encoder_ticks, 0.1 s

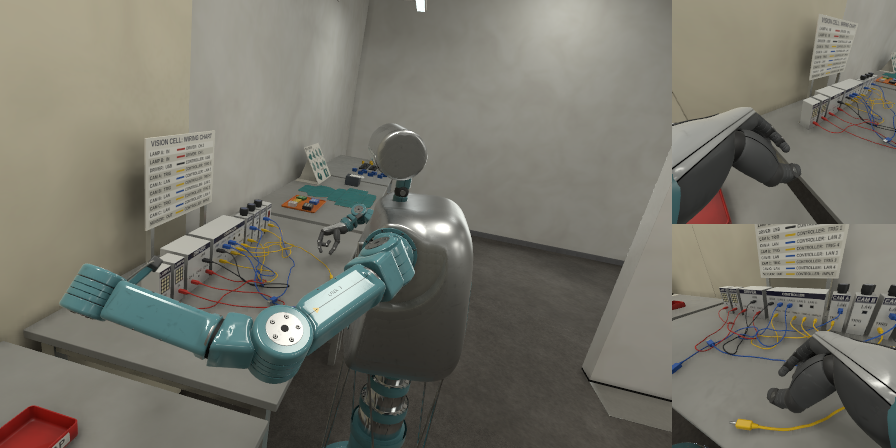R joints -30 52 42 99 111 -71 -16, 330 -444 91, -6 67 -74, 100 10 1, 12, tips 15 27 124, 15 66 125, 7 43 73. L joints 65 65 -39 66 119 -82 -11, 517 402 232, -23 -63 -74, -94 34 0, 12, tips 15 -28 125, 15 -66 125, 6 -43 74. Torso joints 297. Base. Camera 50 1013 694, 16 -94 -31, -97 -22 14
1708,2637,2532,3171,3314,1239,1864,12,15,27,124,15,66,125,7,43,73,2783,2791,1608,2798,3396,1118,1923,12,15,-28,125,15,-66,125,6,-43,74,297,0,0,2048

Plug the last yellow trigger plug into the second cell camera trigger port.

1722,2648,2498,3121,3338,1167,1765,12,15,27,124,15,66,125,7,44,73,2783,2790,1607,2797,3396,1118,1923,12,15,-28,125,15,-66,125,6,-44,75,297,0,0,2048
